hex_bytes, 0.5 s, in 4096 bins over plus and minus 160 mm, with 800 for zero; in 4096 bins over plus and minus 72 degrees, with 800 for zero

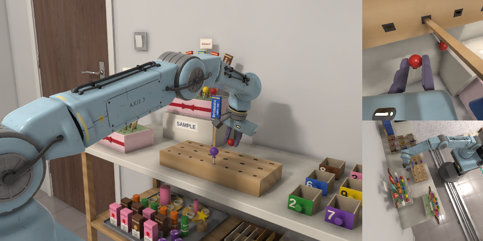R 162 318 1004, -19 95 24, -81 -29 51, 26. Base. Camera 391, 0 25 97, 100 -1 0

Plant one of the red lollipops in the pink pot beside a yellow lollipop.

6D288A4478117726A6B8A800800800
